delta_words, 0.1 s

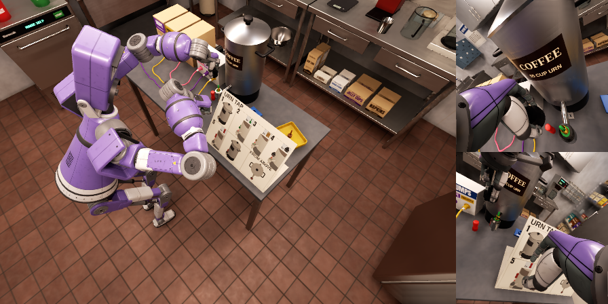R -111 796 653, 0 100 0, 91 0 42, 20, tips 15 22 124, 15 71 125, 7 44 74, -10 40 66. L -72 796 916, 0 100 -1, -32 -1 -95, 36, tips 15 -20 124, 24 -71 125, 6 -71 126, -10 -43 56. Base. Camera 1872, 0 87 50, 100 0 0

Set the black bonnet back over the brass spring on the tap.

R right 0 tipaway 0t500500500i500500500m500500500r500500500 L right 11 down 8 near 19 ccw 17 close 15t502477495i498511498m501511496r500501501 B500500500
